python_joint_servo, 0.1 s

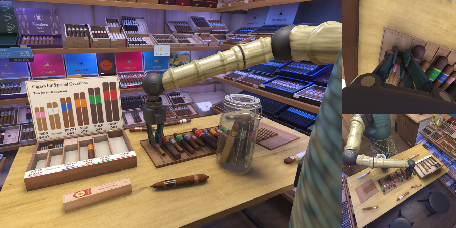R joints 89 45 72 96 87 72 -111, 772 -228 780, 0 -1 -100, -29 -96 1, 16. Torso joints 633. Base. Camera 156 228 1189, 70 -62 -36, -66 -76 1
arm.servo_j([1.553, 0.782, 1.263, 1.681, 1.517, 1.260, -1.940])
arm.gripper.move(0.016)
torso.move(0.633)
base.move(0.000, 0.000, 0.000)

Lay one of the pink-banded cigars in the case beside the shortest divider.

arm.servo_j([1.555, 0.781, 1.262, 1.682, 1.517, 1.262, -1.940])
arm.gripper.move(0.014)
base.move(0.000, 0.000, 0.001)
